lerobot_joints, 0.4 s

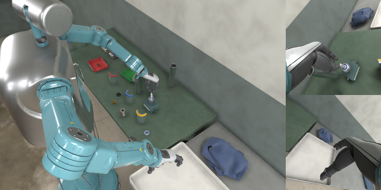R joints -1 117 -38 125 35 -17 78, 346 -450 1135, 0 0 -100, 100 0 0, 96, tips 15 -12 123, 21 106 124, 4 106 125. L joints 63 27 -88 88 32 -57 62, 518 79 1016, 0 0 -100, -97 25 0, 12, tips 15 -33 124, 23 -60 126, 6 -60 125. Torso joints 510. Base. Camera 102 -810 1974, 26 65 -72, 93 -35 2
{"right_j1.pos": -0.5, "right_j2.pos": 117.0, "right_j3.pos": -38.0, "right_j4.pos": 124.8, "right_j5.pos": 34.8, "right_j6.pos": -16.6, "right_j7.pos": 77.7, "right_grip.pos": 100, "right_thumb_x.pos": 15.0, "right_thumb_y.pos": -12.0, "right_thumb_z.pos": 123.1, "right_index_x.pos": 21.2, "right_index_y.pos": 105.6, "right_index_z.pos": 124.3, "right_middle_x.pos": 4.0, "right_middle_y.pos": 106.3, "right_middle_z.pos": 125.3, "left_j1.pos": 62.8, "left_j2.pos": 26.7, "left_j3.pos": -88.0, "left_j4.pos": 88.2, "left_j5.pos": 31.9, "left_j6.pos": -57.1, "left_j7.pos": 61.9, "left_grip.pos": 12, "left_thumb_x.pos": 14.8, "left_thumb_y.pos": -33.3, "left_thumb_z.pos": 124.2, "left_index_x.pos": 23.4, "left_index_y.pos": -59.7, "left_index_z.pos": 125.8, "left_middle_x.pos": 6.5, "left_middle_y.pos": -60.1, "left_middle_z.pos": 125.5, "t1.pos": 510.2, "forward.pos": 0.0, "left.pos": 0.0, "turn_left.pos": 0.0}

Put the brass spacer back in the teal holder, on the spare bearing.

{"right_j1.pos": -0.5, "right_j2.pos": 117.0, "right_j3.pos": -38.0, "right_j4.pos": 124.9, "right_j5.pos": 34.7, "right_j6.pos": -16.7, "right_j7.pos": 77.7, "right_grip.pos": 100, "right_thumb_x.pos": 15.0, "right_thumb_y.pos": -12.0, "right_thumb_z.pos": 123.1, "right_index_x.pos": 21.2, "right_index_y.pos": 105.6, "right_index_z.pos": 124.3, "right_middle_x.pos": 4.0, "right_middle_y.pos": 106.3, "right_middle_z.pos": 125.3, "left_j1.pos": 58.8, "left_j2.pos": 30.0, "left_j3.pos": -86.6, "left_j4.pos": 101.6, "left_j5.pos": 23.9, "left_j6.pos": -70.6, "left_j7.pos": 75.2, "left_grip.pos": 33, "left_thumb_x.pos": 14.8, "left_thumb_y.pos": -23.1, "left_thumb_z.pos": 124.2, "left_index_x.pos": 23.4, "left_index_y.pos": -69.9, "left_index_z.pos": 125.8, "left_middle_x.pos": 6.5, "left_middle_y.pos": -70.4, "left_middle_z.pos": 125.5, "t1.pos": 510.2, "forward.pos": 0.0, "left.pos": 0.0, "turn_left.pos": 0.0}
